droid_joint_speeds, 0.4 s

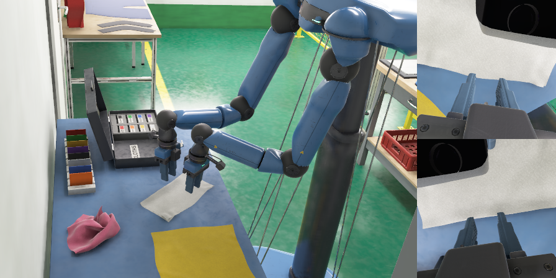R joints -17 18 81 4 -101 -114, 514 -64 66, -6 6 -100, 74 67 0, 34. L joints -28 6 98 2 -98 -19, 439 19 67, 6 -6 -100, -74 -67 0, 34. Torso joints 745. Base. Camera 792 1426 1102, -23 -83 -50, -97 23 8

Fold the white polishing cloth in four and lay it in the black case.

[-0.05, -0.02, -0.12, -0.07, 0.18, 0.13, 0.64, 0.03, 0.05, -0.21, -0.02, 0.08, -0.15, 0.64, 0.000, 0.000, 0.000, 0.000]
